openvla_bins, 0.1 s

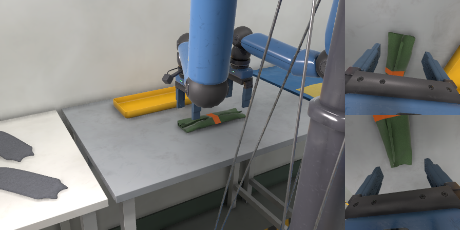R 233 -59 1279, 0 90 44, -47 -39 79, 92. L 53 -18 1193, 0 90 44, -47 -39 79, 92. Base. Camera 574, 0 -90 -44

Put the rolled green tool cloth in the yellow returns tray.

127 131 129 128 128 128 249 128 132 129 128 128 128 250 128 128 128
